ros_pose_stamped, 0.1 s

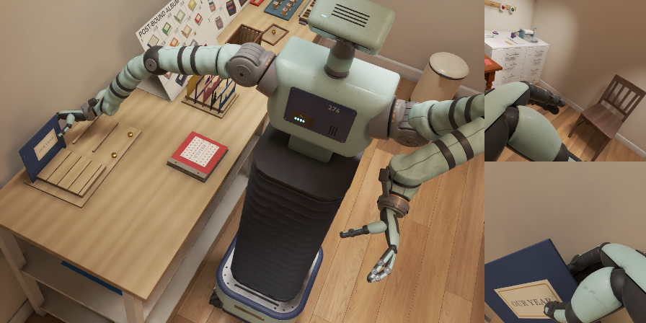R 274 -792 102, 96 5 -26, 3 -100 -6, 17, tips 13 24 104, 20 54 105, 5 54 105. L 498 205 498, 68 -58 -44, -61 -78 9, 81, tips 13 10 103, 18 -89 104, 3 -89 105. Base. Camera 1059 99 1322, -62 -18 -76, -41 90 11
right_pose: {position: {x: 0.2738, y: -0.7916, z: 0.1017}, orientation: {x: -0.793, y: 0.007, z: -0.608, w: 0.034}}
right_gripper: {position: 0.0172}
right_thumb: {thumb_x: 0.0129, thumb_y: 0.0244, thumb_z: 0.1043}
right_index: {index_x: 0.0200, index_y: 0.0541, index_z: 0.1053}
right_middle: {middle_x: 0.0054, middle_y: 0.0544, middle_z: 0.1053}
left_pose: {position: {x: 0.4975, y: 0.2053, z: 0.4980}, orientation: {x: 0.810, y: -0.255, z: 0.486, w: 0.207}}
left_gripper: {position: 0.0806}
left_thumb: {thumb_x: 0.0127, thumb_y: 0.0103, thumb_z: 0.1033}
left_index: {index_x: 0.0178, index_y: -0.0890, index_z: 0.1043}
left_middle: {middle_x: 0.0034, middle_y: -0.0895, middle_z: 0.1053}
base: {forward: 0.0000, left: 0.0000, turn_left: 0.000}

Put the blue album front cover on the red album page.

right_pose: {position: {x: 0.2736, y: -0.7914, z: 0.1016}, orientation: {x: -0.793, y: 0.008, z: -0.608, w: 0.035}}
right_gripper: {position: 0.0081}
right_thumb: {thumb_x: 0.0128, thumb_y: 0.0294, thumb_z: 0.1043}
right_index: {index_x: 0.0200, index_y: 0.0492, index_z: 0.1053}
right_middle: {middle_x: 0.0054, middle_y: 0.0493, middle_z: 0.1053}
left_pose: {position: {x: 0.4975, y: 0.2052, z: 0.4979}, orientation: {x: 0.810, y: -0.255, z: 0.486, w: 0.208}}
